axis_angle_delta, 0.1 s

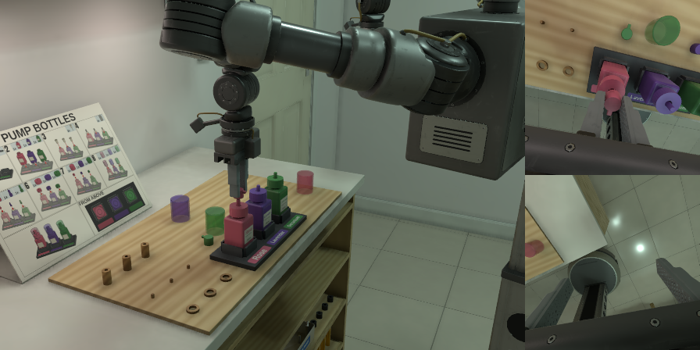R 488 -311 298, 0 0 -100, 0 -100 0, 110. L 417 338 162, 0 0 -100, 23 -97 0, 21. Base. Camera -285 1118 595, 59 -72 -36, -77 -63 0

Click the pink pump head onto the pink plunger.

right position: 0.0 0.0 0.0
left position: 0.0 0.0 -0.8; gripper: 1.0
base: 0.0 0.0 0.0
